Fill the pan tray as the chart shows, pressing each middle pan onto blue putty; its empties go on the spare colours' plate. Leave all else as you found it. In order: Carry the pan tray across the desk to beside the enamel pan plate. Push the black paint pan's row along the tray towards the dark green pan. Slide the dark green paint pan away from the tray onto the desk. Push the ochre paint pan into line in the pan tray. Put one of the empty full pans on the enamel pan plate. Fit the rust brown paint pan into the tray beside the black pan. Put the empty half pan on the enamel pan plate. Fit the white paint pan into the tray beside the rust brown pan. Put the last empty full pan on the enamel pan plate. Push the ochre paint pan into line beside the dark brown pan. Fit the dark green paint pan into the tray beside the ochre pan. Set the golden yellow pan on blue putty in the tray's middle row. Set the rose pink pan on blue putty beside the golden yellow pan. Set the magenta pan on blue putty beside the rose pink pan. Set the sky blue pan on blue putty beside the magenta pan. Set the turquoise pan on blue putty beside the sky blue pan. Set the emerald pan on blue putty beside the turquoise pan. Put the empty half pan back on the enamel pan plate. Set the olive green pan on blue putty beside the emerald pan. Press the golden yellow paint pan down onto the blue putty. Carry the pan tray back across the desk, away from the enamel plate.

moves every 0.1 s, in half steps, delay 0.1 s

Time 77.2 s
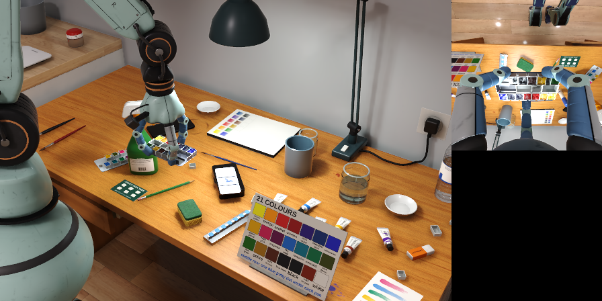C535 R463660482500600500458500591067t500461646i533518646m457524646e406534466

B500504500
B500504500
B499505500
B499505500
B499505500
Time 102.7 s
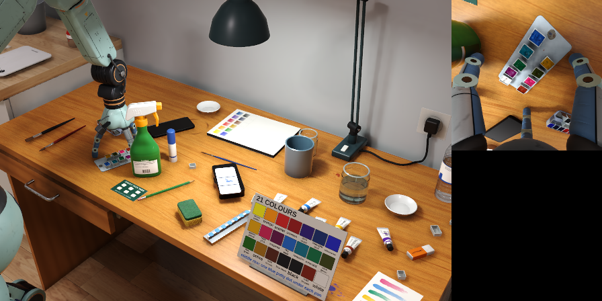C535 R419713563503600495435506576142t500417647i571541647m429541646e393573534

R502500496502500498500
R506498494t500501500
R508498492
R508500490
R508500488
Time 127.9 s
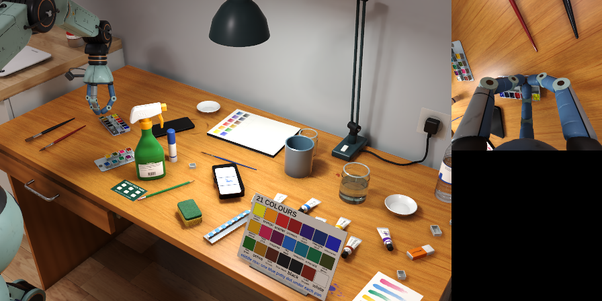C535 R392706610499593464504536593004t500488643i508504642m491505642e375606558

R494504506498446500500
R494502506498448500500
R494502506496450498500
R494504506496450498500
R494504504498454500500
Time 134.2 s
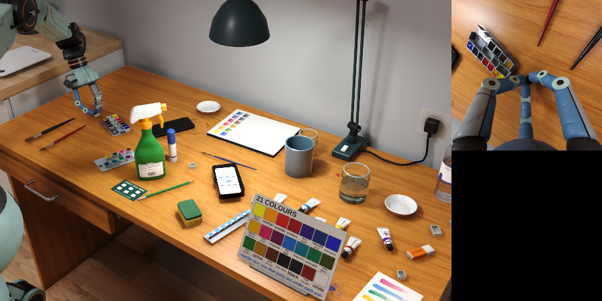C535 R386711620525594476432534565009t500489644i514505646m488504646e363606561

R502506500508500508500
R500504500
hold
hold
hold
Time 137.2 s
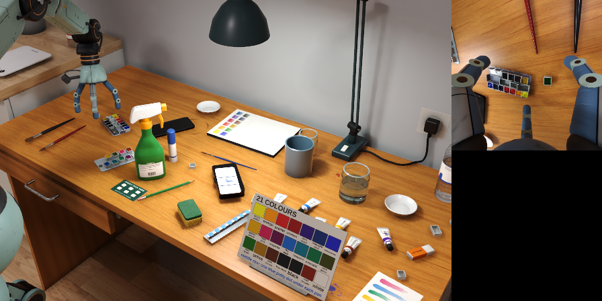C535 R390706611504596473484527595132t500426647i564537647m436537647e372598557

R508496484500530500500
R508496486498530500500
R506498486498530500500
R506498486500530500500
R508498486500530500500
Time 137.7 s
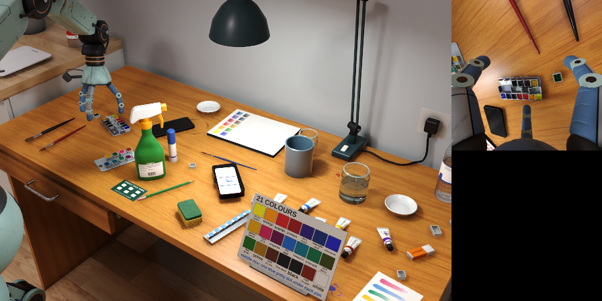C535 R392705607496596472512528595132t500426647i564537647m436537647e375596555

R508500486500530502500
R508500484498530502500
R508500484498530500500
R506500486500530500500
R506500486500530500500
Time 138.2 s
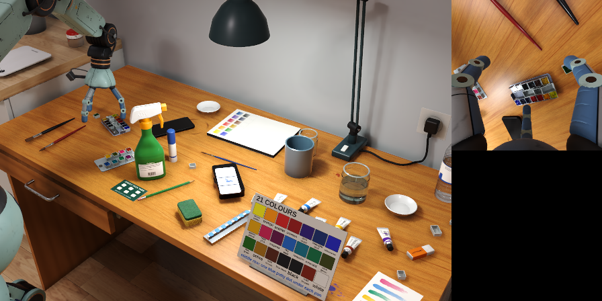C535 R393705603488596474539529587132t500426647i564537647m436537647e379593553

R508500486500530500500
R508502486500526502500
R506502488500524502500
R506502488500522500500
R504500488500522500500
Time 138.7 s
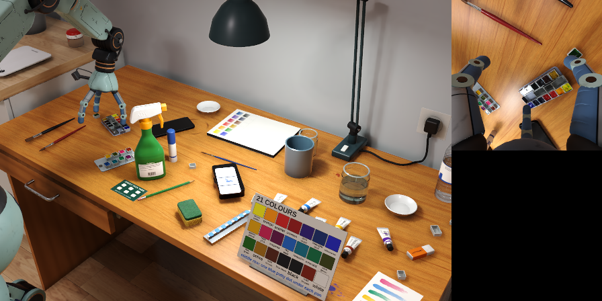C535 R395705599481596478560529574132t500426647i564537647m436537647e383591550

R504502490498518500500
R504502494498514500500
R502502494500512500500
R502502494500510500500
R502500496500506500500
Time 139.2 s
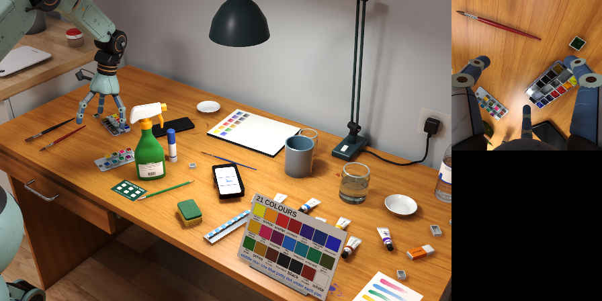C535 R396706597478596481571529564132t500426647i564537647m436537647e384589549

hold
R500500500
hold
R500502500t500499500
R502510500
R504518500500498502500
R502520500
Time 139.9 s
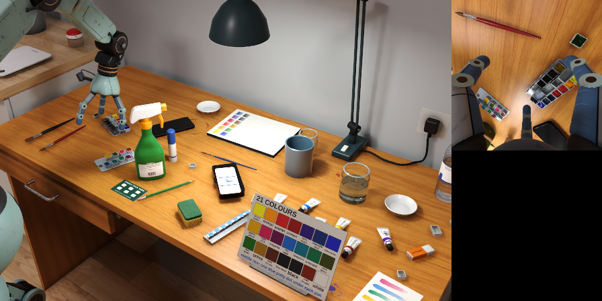C535 R396707597477596481572529563132t500426647i564537647m436537647e385589549

R500518500
R500514500
R500510500
hold
hold
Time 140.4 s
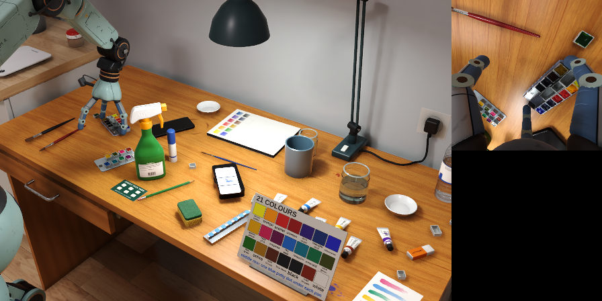C535 R397711597477595481571530564133t500425647i564537647m436537647e386592550

hold
R502500500t500505500i496498500m504498500
hold
R502500502i496498500
R502500502t500502500i496498500m503498500
Ri501500500m499500500
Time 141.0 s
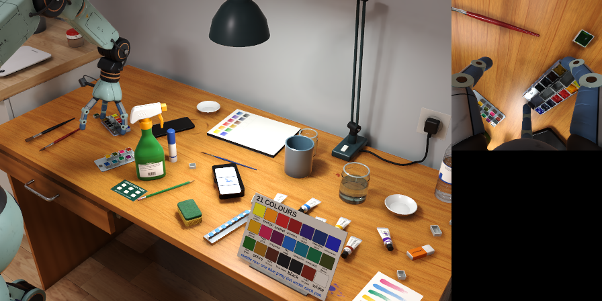C535 R397711597477595481571530564124t500430647i561535647m439535647e386593550

Rt500498500i499500500m501500500
Rt500501500i495497501m505498501
Ri494497501
Rt500503500i494497501m506497501
Rt500502500i495498500
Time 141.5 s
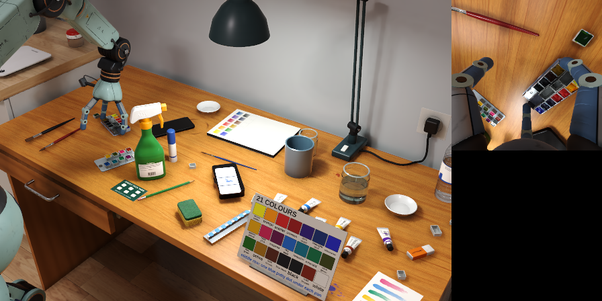C535 R397711597477595481571530564120t500432647i559533647m441534647e386593550

Rt500502500i495498500m505498500
hold
Rt500502500i495498500m505498500
Rt500502500m505498500
Rt500500499i500502500m500501500
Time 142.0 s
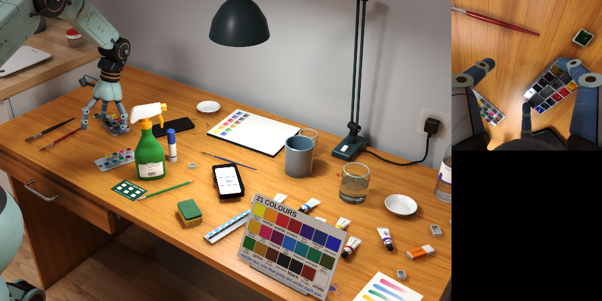C535 R397711597477595481571530564115t500434647i557531647m442532647e386593550

Ri501502500
hold
Rt500499500i500501500m501501500
hold
Ri499501500m502500500
hold
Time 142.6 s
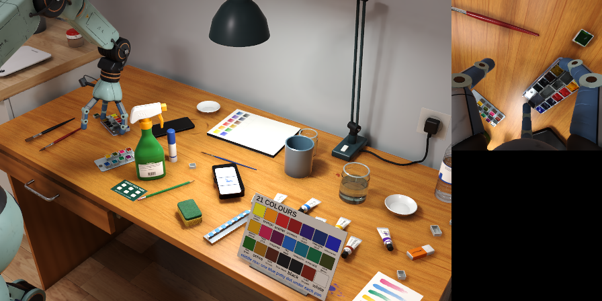C535 R397711597477595481571530564118t500434646i558533647m442534647e386593550

hold
hold
Ri498500500
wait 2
Ri498499500
hold
Rm502499499
hold
Rm503499500
hold
Rt500495500i502502501m498502501
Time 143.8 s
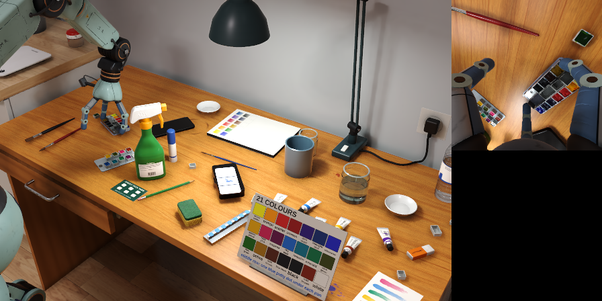C535 R397711597477595481571530564117t500434646i558533646m442533646e386593550

Ri503502501m497503501
Rt500496500i503502501m497503501
R498498500i502501500m498501500
R498494498
R500480498
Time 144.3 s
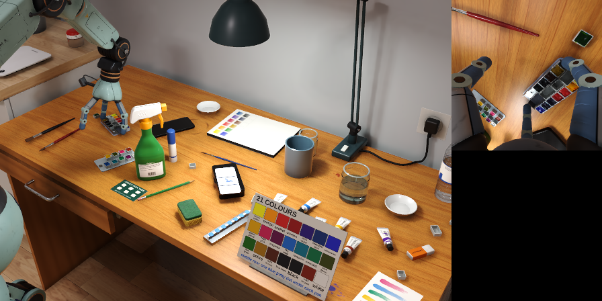C535 R397711597477595481571530564126t500429646i561536647m439536647e386593550

R500470500
R500478500
hold
hold
R500500500
Rt500508500i496497500m505497500
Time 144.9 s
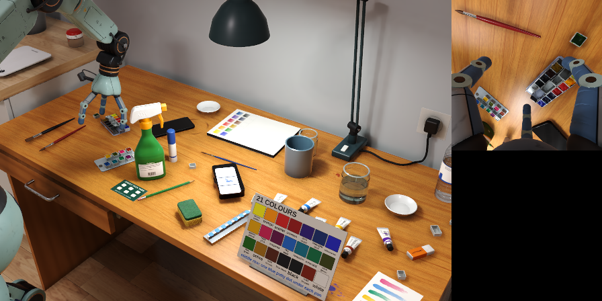C535 R397706597477595481571530564126t500429646i562536647m439536647e385589549

R502500500500500498500t500514500i491494500m510494500
R504500500500502496500i491494500m510494500
R504498502500502496500i491495500m510494500
R504498502500500496500t500503500i490495500m510494500
R504500500500500496500t500502500i490495500m510494500
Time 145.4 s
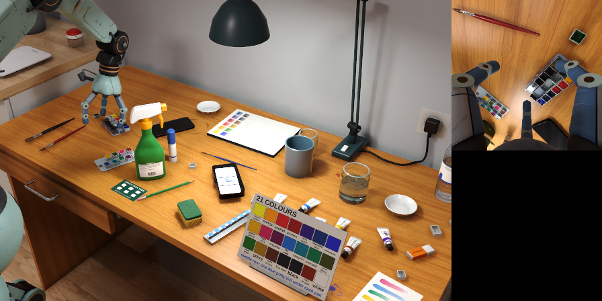C535 R398706597479596481572528563100t500442646i551529647m450529647e385589549

R504500500498502496500t500505500i490494500m510494500
R504498502498502494500t500507500i490494500m510494500
R506500502t500509500i490494500m510494500
R506500500500502494500t500508500i490494500m510494500
R508500500500502494500t500511500i489494500m510494500
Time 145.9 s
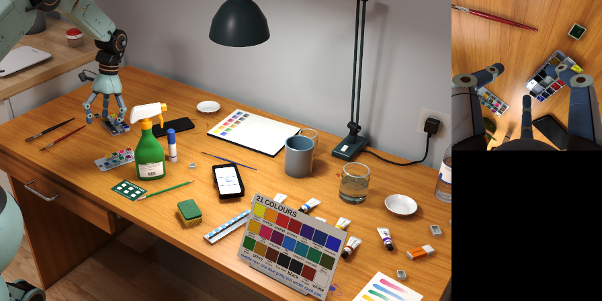C535 R399706597483597480574526562072t500451647i537521647m465520647e385589549

R506500500498502494500t500512500i489494500m510494500
R508500502498502492500t500512500i494496500m504497500
R506500502500502492500t500512500i495497500m504497500
R506500500500502494500t500503500i498498499m502499500
R508502500498502494500t500503499i492496498m508496498
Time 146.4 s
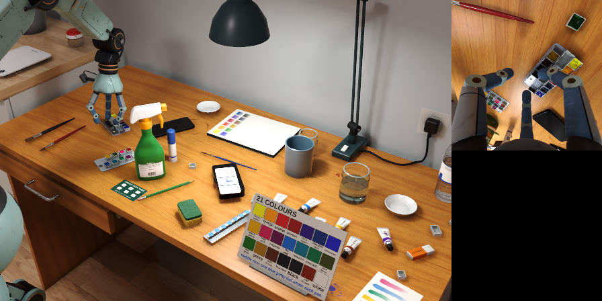C535 R401706597489597480577521560044t500468647i526515647m475514647e384588549

R508502502498502494500t500505500i498499500m502499500
R506502502498500494500t500505499i496498499m504498499
R504502500498502494500t500508498i492496497m507496497
R504502500500502494500t500501500i499499500m501500500
R504502500500502494500t500500501i503502501m497502501
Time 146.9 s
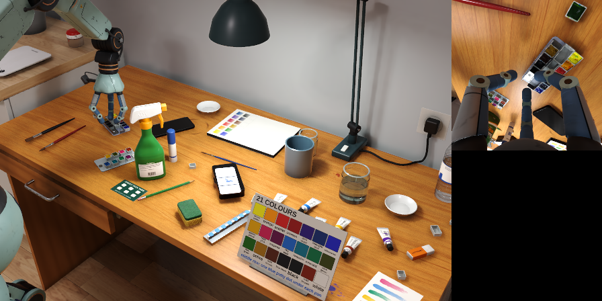C535 R403706598494597478579518559029t500474645i518511645m482511645e383589550

R506502502498502494500
R506502502498500494500i504502501
R504502500500500496500
R504502500500502496500
R504502500
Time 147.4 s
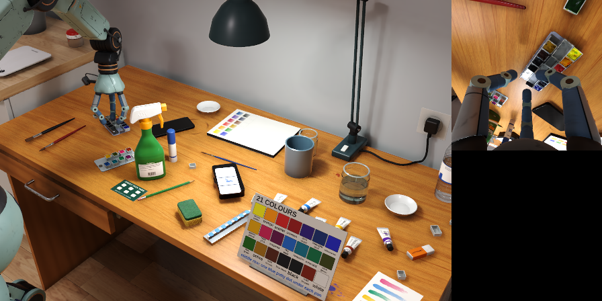C535 R405707598498598478580514558037t500473646i523513646m478513646e382589550

R502502500498500498500
R502502500498500498500
R502502500500500496500
R504502500500502496500
hold
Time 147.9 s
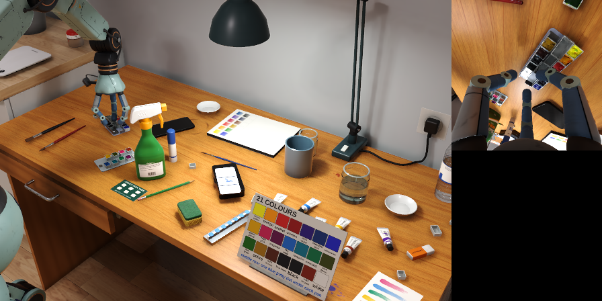C535 R405707598501597477581512557037t500473646i523513646m477513646e382590550

hold
hold
R504508496
R506516492
R504518494
R502516498
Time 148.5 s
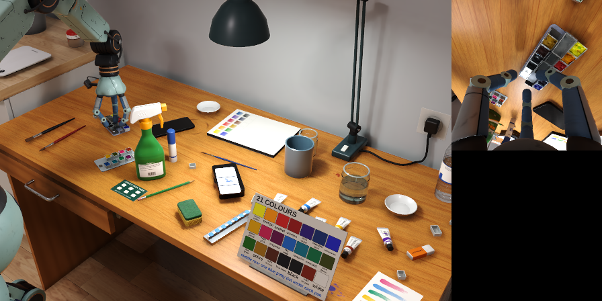C535 R406709597501597477582512556037t500473646i523513646m477513646e383591551

R506508492
R510502484
R512500482
R512498484
R508490490
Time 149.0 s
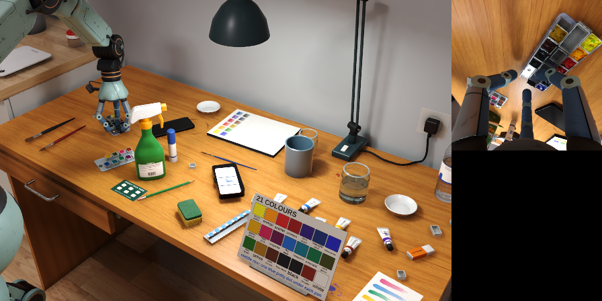C535 R408711594501597477582512556037t500473647i523513646m477513646e384591550

R502484500
R496490508498500508500
R492496514498502518500
R492502518498504524500
R490502522500504528500
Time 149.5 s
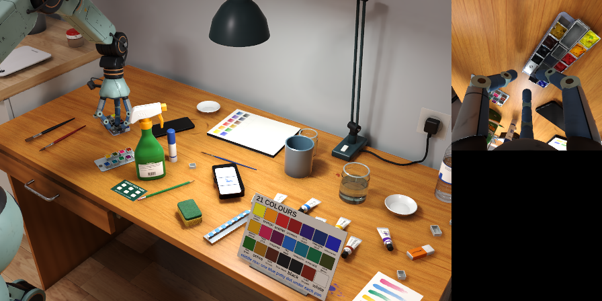C535 R408709594495597476581518556037t500473647i523513646m477513646e386591549

R490502522500504528500
R492500520500504526500
R492502518500504524500
R494502514500504518500
hold
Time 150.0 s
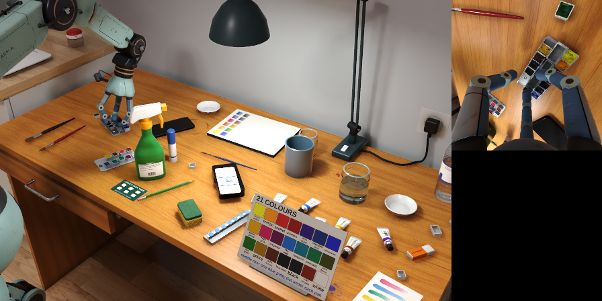C535 R405709600470593476576538553037t500473647i523513646m477513646e391602551

hold
hold
R504504492500500502500
R506508486
R504510490
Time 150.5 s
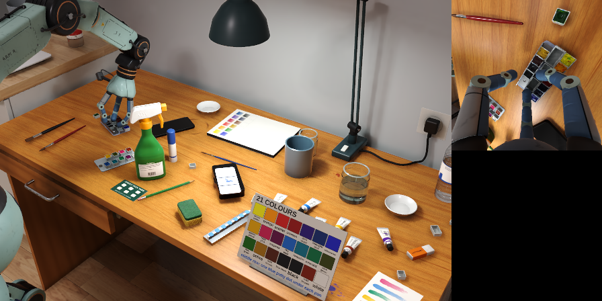C535 R405710600466591476575541552037t500473647i523513646m477513646e392604551

R502510496
R500512498
R500510500
hold
hold
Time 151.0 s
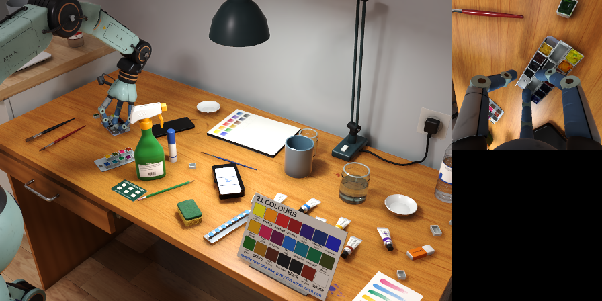C535 R405712599466591477575541552036t500473647i523513646m478512646e393606551

Rm498501501
Ri501501501m498502501
Ri501502501
hold
Rm497502501
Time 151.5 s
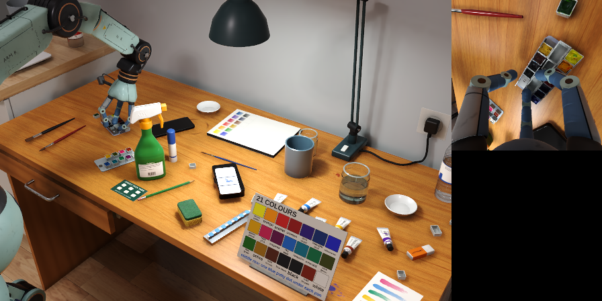C535 R405712599466591477575541552036t500473647i522513646m478512646e393606551

Ri502502501
Rm497503502
hold
Rt500505500i497499501m502499501
R500504500i496498500m504498500
R502506500t500505500m505498500
Rt500501500i497499499m503499499
Rt500502499i495499498m505499498
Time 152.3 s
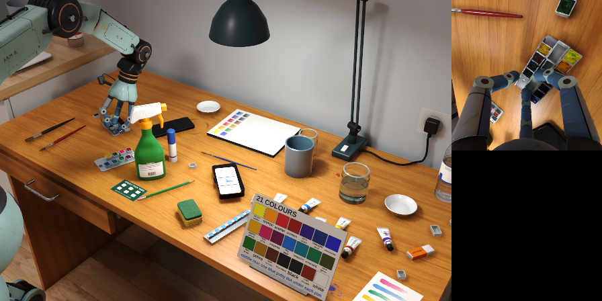C535 R406712599466591477575541552030t500478647i521510647m479510647e393606551

Rt500501499
R500504500i495499498
hold
hold
R500502500
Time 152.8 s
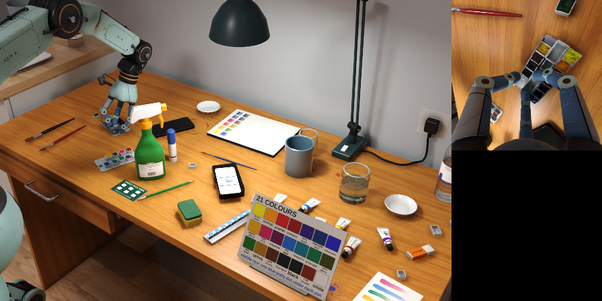C535 R406713599466591477575541552027t500479646i521509646m480509646e393606551

hold
R502502500
hold
R502500500
R500496500
R500484500
R500472498
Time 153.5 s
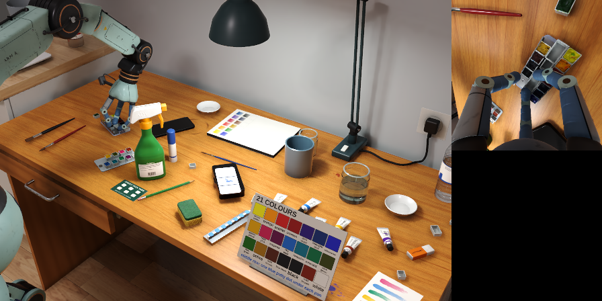C535 R406712599466591477575541552027t500479646i521509646m480509646e393606551

R498472480
R494476460500502500500
R492476440
R490476424
R486480410
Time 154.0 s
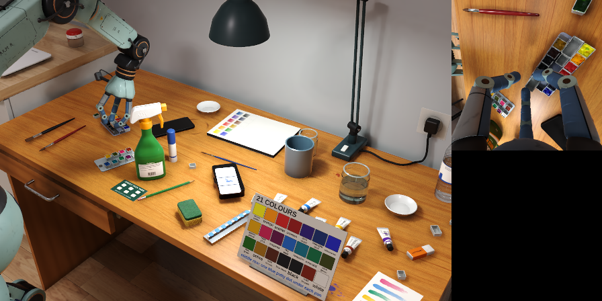C535 R405705591466591477575541551027t500479646i520509646m480509646e393594547

R486488404500502500500
R486500402
R488508406
R488514416498500500500
R490516428
